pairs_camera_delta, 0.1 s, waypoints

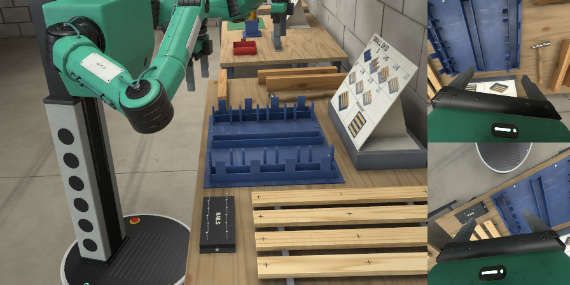R -44 -180 1309, 6 89 44, 30 -44 85, 110. L 234 -372 1600, 6 89 44, 30 -44 85, 110. Base. Camera 749, -6 -89 -45

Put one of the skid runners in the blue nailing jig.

R: position x=-1 y=+1 z=-1 rotation rx=+0.1 ry=+0.0 rz=-0.1 | L: position x=-1 y=+0 z=-2 rotation rx=+0.1 ry=+0.1 rz=-0.1 | base forward=+19 left=+51 turn_left=-1.7
